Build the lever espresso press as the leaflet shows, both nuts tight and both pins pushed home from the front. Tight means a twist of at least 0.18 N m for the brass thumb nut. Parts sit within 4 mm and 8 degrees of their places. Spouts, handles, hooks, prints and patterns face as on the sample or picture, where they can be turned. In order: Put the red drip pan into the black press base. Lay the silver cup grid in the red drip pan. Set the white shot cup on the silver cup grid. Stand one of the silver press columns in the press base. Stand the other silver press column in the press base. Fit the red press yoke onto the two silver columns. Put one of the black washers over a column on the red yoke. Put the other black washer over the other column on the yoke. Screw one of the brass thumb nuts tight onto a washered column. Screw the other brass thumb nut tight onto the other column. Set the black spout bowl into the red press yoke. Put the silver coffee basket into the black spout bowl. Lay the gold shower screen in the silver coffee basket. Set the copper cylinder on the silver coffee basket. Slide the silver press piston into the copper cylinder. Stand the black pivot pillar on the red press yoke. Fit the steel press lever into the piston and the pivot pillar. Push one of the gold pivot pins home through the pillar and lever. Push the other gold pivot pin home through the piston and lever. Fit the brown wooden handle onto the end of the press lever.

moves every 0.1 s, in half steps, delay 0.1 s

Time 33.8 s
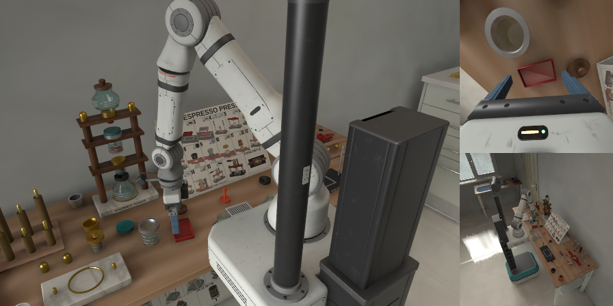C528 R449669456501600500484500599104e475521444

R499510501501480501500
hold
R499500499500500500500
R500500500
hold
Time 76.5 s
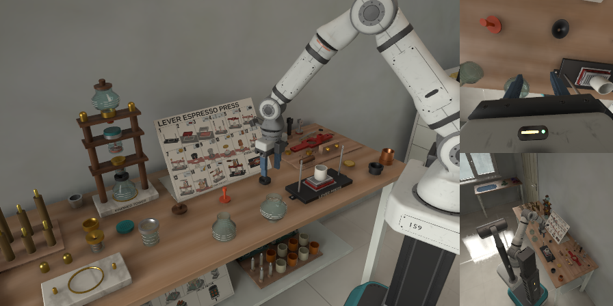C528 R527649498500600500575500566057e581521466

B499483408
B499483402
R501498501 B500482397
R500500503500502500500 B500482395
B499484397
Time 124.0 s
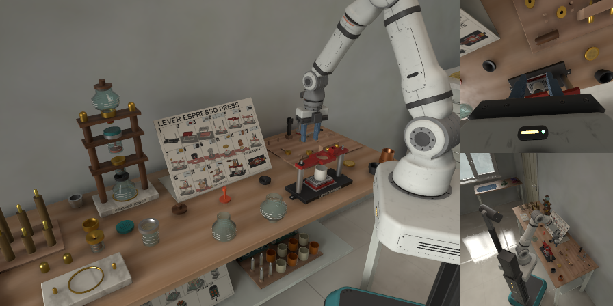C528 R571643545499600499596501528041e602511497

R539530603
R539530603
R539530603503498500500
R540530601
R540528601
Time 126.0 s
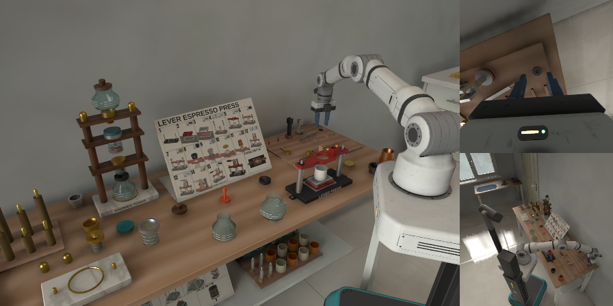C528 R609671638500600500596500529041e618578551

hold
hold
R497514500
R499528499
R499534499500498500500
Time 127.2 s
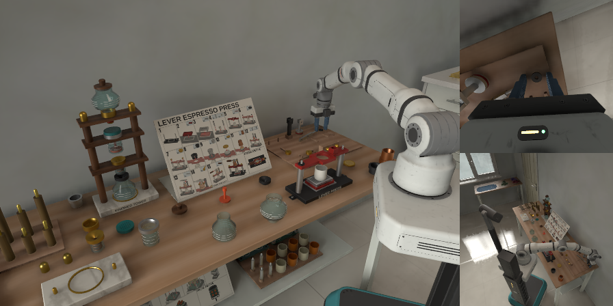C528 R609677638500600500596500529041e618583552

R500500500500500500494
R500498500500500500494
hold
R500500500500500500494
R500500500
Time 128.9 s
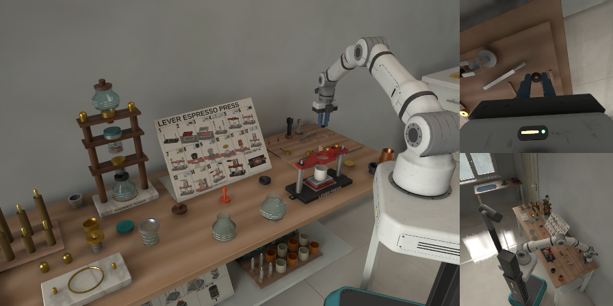C528 R607666625500600501595500532022e617559545

R489466384497492500500
R489464384497492500500
R487464386497492500500
R487464386497494500500
R487466386499494501500
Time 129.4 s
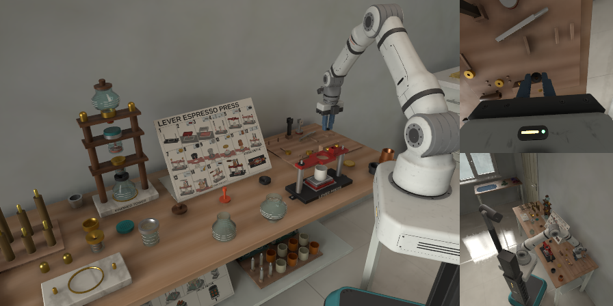C528 R603656593500600501592500539022e615529526

R487466386500492500500
R489466387499492499500
R487466389497492500500
R487464389499492501500
R489464387499492501500
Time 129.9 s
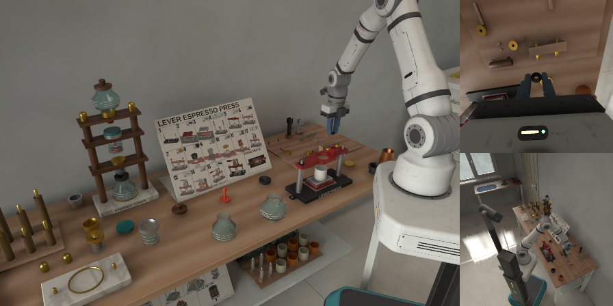C528 R599647564499600500589500545022e615513507

R489466387497494500500
R488470392497494500500
R488474400500494500500
R492482420500494500500
R494488444
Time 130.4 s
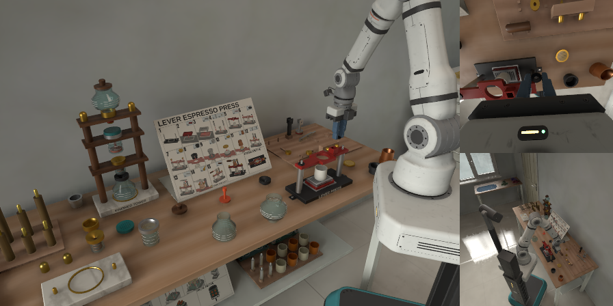C528 R596640539499600501587500550022e616504489

R497496473497498500500
R498498490
hold
hold
R510506492
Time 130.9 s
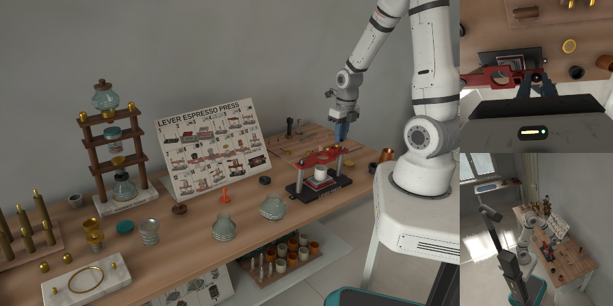C528 R595639531499600500586501551022e616502484

R516510485501500499500
R515514487
R505516494
R501518499
R500516500
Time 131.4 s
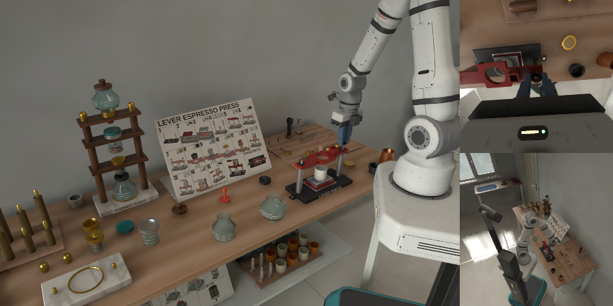C528 R598642529500600500586500551022e616503486

R500514500
R500514500
R499514501
R500512500
R500508500
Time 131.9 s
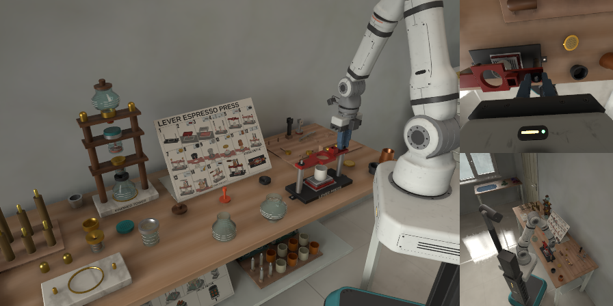C528 R598646529500600500586500551022e614505489

hold
hold
R500500500500500500513
hold
hold
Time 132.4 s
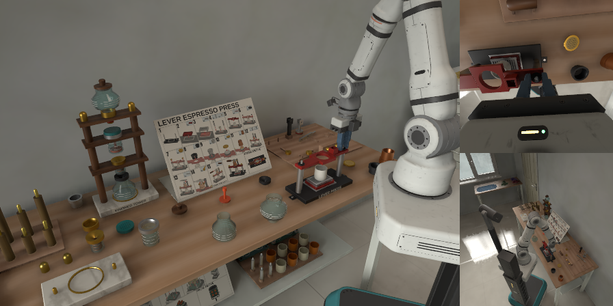C528 R598646529500600500586500551022e614505489

R500500500
hold
hold
hold
hold
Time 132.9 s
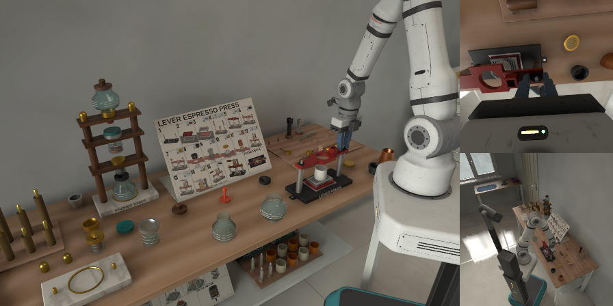C528 R598646529500600500586500551031e614505489

hold
hold
R500474500500500500508
R497452503500496500500
R483448519500472500500
R467462540500444500500
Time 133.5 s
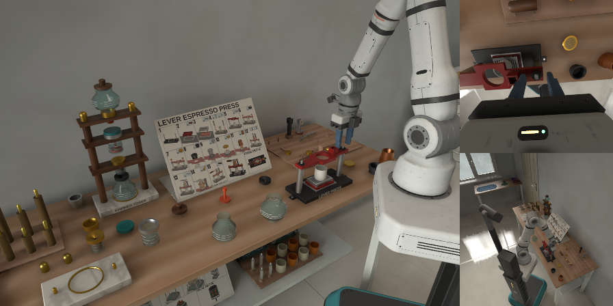C528 R597641529500600500585500552043e616503485

R453484555499426499500
R452500556500420500500
R452518556500418500500
R450532558500418500500
R450544558500418500500
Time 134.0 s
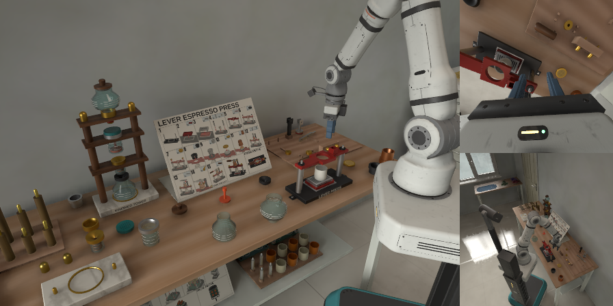C528 R586639543500600500533500594043e610507493

R450548558500418503500
R452550556500418503500
R450550558501420501500
R449550556500420500500
R449548556500418500500
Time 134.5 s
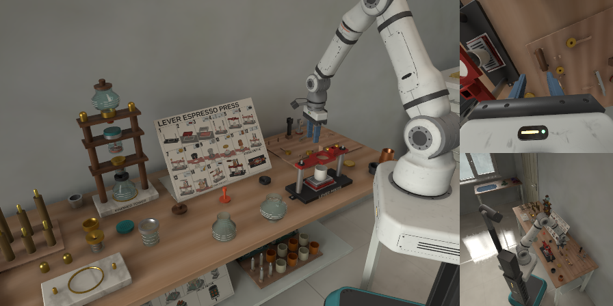C528 R573651558500600500462500593043e599520510

R452548556501418501500
R452548556501418501500
R454546553501422501500
R457544550501428501500
R468534538501444501500
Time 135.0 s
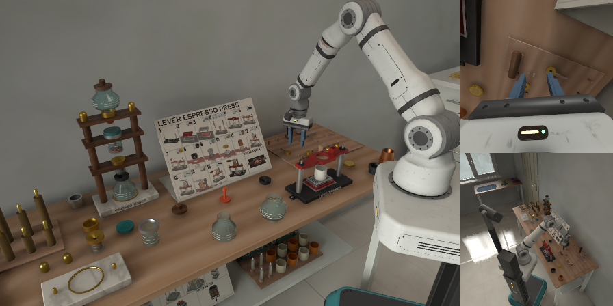C528 R561664572500600500411500545043e590535521

R477522525500462500500
R488510513500480500500
hold
hold
hold
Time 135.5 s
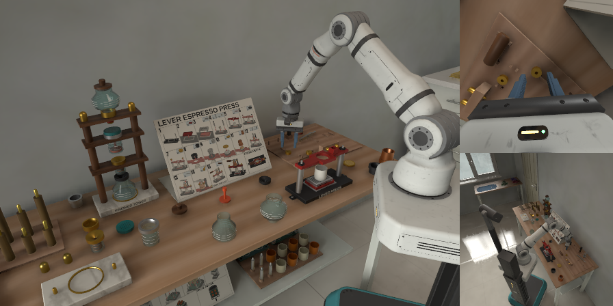C528 R557668577500600500403500522043e588539524

hold
R500512500
R500524503
R500534503
R499532501
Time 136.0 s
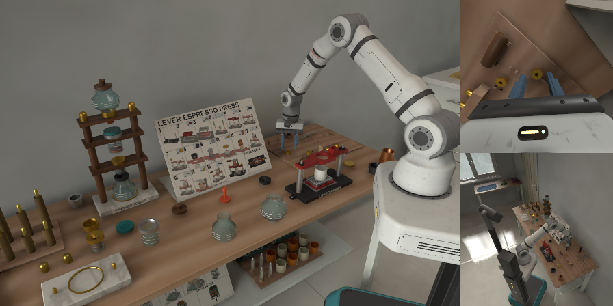C528 R557672577500600500403500523043e587542526

R500526500
R500518500
hold
hold
hold
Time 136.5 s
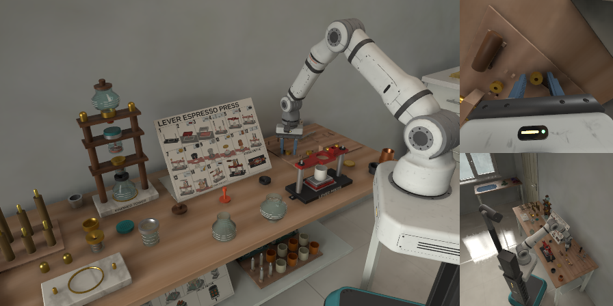C528 R557676577500600500403500523043e586545527

R500500500500500500492
hold
hold
R500500500501500501492
hold
R501498499500500500492
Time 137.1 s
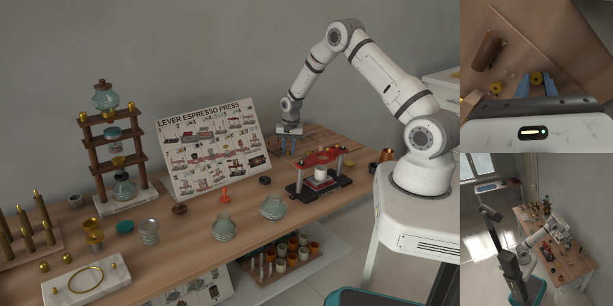C528 R557676577500600500403500523028e586545527

hold
R500500500500500500492
hold
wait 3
R500478500
R500456494
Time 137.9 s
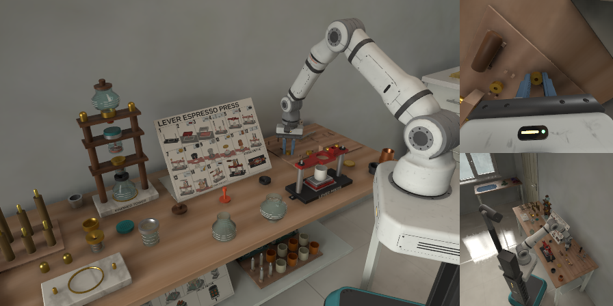C528 R557675577500600500403500523023e586544527

R500438467500492500500
R502432435500482500500
R501432412500474500500
R501434401499472499500
R499440397497472500500
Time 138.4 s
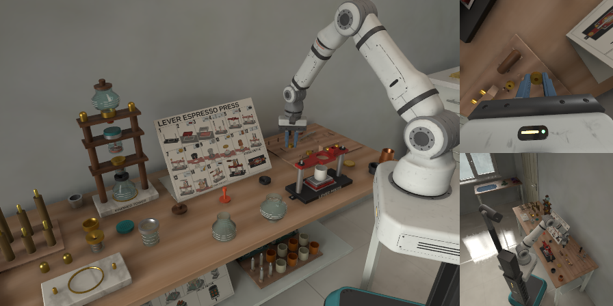C528 R557659561500600501400500507023e589527513

R501442395497470500500
R502444397500470500500
R501446395500470500500
R499446394499470499500
R502446394497470500500
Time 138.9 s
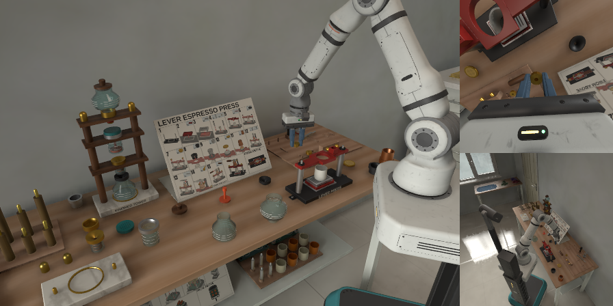C528 R556644534500600501402500481023e594511492

R500452392497470500500
R502460391500470500500
R500476392500468500500
R501492398499470499500
R499504421497478500500
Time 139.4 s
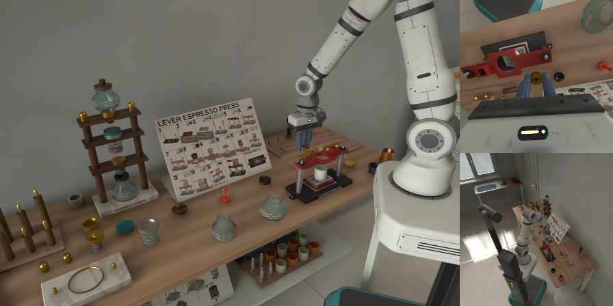C528 R556636509499600501410500457023e601504476

R499508445497484500500
R500506473
hold
hold
hold
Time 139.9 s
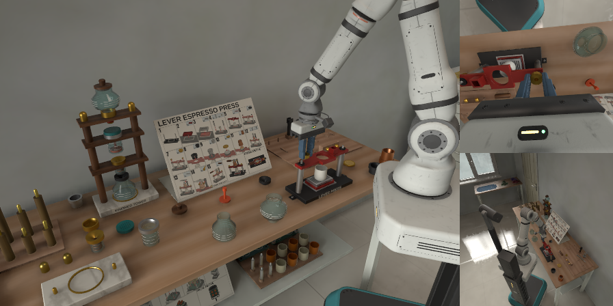C528 R556637499500600499414499449023e601502471

R492506509
R485514516501500501500
R487520515
R493518507
R497516500
